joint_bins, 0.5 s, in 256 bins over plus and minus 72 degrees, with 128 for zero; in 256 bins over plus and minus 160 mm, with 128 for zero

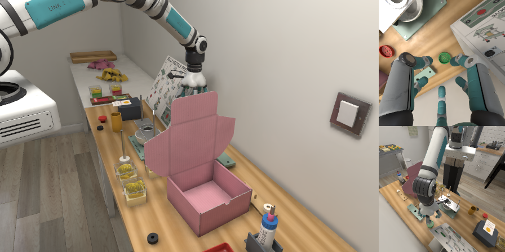R joints -4 62 63 1 55 21, 741 50 167, -1 1 -100, 95 -30 -2, 67, tips 0 -44 146, 39 -13 147, 24 33 147, -24 33 147, -38 -13 147. Torso joints 822. Base. Camera 1 -688 606, 62 63 -46, 72 -69 3

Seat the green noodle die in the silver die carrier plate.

129 143 114 127 127 128 111 128 128 128 128 128 128 128 128 128 128 128 128 128 128 128 128 128 128 128
